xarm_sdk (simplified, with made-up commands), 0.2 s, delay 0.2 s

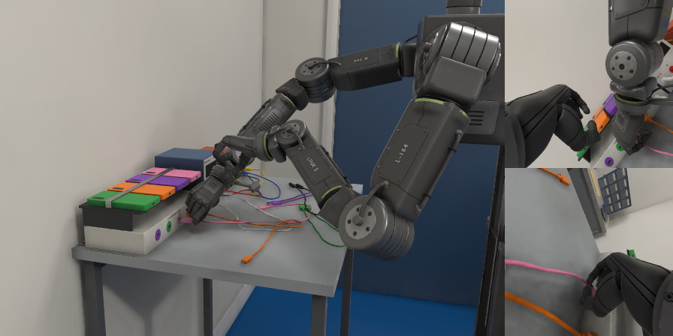R 612 41 841, 47 2 -88, 7 100 6, 0, tips 14 31 91, 16 45 92, 5 36 56, -8 35 51, -18 34 45. L 542 58 990, 63 0 -77, -75 25 -61, 6, tips 15 -26 91, 15 -53 92, 5 -36 62, -8 -34 55, -18 -33 50. Base. Camera 176 1079 1255, 26 -93 -24, -96 -27 1
right.set_servo_cartesian([611.7, 40.9, 840.6, 176.0, 27.8, 173.9])
right.set_gripper_position(0)
right.move_thumb(14.2, 30.8, 90.5)
right.move_index(15.9, 45.2, 91.8)
right.move_middle(5.5, 36.5, 56.5)
right.move_ring(-8.0, 35.2, 50.7)
right.move_little(-17.6, 34.3, 45.1)
left.set_servo_cartesian([542.1, 57.7, 990.0, -141.6, 9.2, -101.2])
left.set_gripper_position(68)
left.move_thumb(14.8, -25.7, 90.6)
left.move_index(14.6, -53.3, 91.8)
left.move_middle(5.2, -36.1, 62.0)
left.move_ring(-8.1, -33.9, 55.2)
left.move_little(-18.3, -32.6, 49.8)
base.move(0.0, 0.0, 0.0)

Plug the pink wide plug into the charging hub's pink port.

right.set_servo_cartesian([621.1, 40.3, 840.5, 174.9, 29.6, 171.1])
right.set_gripper_position(2)
right.move_thumb(15.0, 34.0, 89.3)
right.move_index(16.3, 42.8, 90.6)
right.move_middle(5.5, 36.6, 56.1)
right.move_ring(-8.1, 35.2, 50.8)
right.move_little(-17.4, 34.3, 45.1)
left.set_servo_cartesian([542.0, 57.9, 989.9, -141.6, 9.2, -101.2])
left.set_gripper_position(69)
left.move_thumb(14.0, -25.6, 90.4)
left.move_index(14.4, -53.1, 91.8)
left.move_middle(5.2, -36.3, 62.2)
left.move_ring(-8.1, -34.0, 55.3)
left.move_little(-18.1, -32.6, 49.9)
base.move(0.1, 0.0, 0.0)
